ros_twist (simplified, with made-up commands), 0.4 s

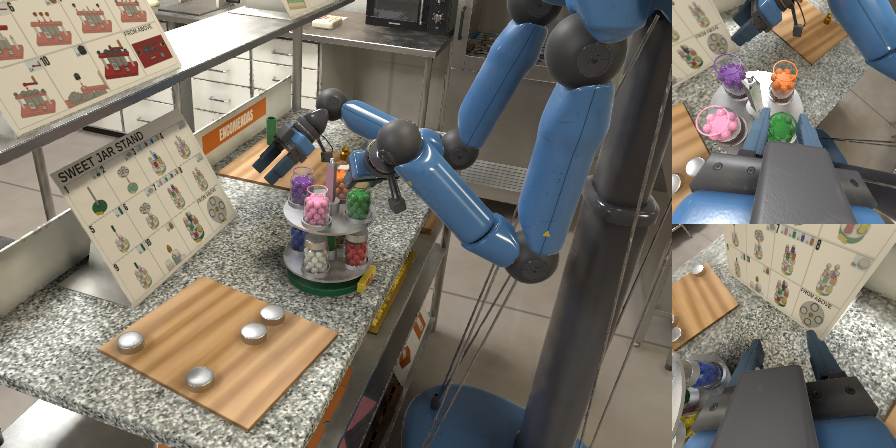R 639 -118 1004, 63 44 -64, 57 -82 0, 62. L 406 63 1092, 29 -69 -67, -92 -38 -1, 39. Base. Camera 359 1175 1623, 7 -87 -50, -99 -11 4

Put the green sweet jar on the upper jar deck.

right_twist: {linear: {x: 0.000, y: 0.000, z: 0.000}, angular: {x: 0.00, y: 0.00, z: 0.00}}
right_gripper: {position: 0.062}
left_twist: {linear: {x: 0.000, y: 0.000, z: 0.006}, angular: {x: 0.00, y: 0.00, z: 0.00}}
left_gripper: {position: 0.056}
cmd_vel: {linear: {x: 0.000, y: 0.000}, angular: {z: 0.000}}
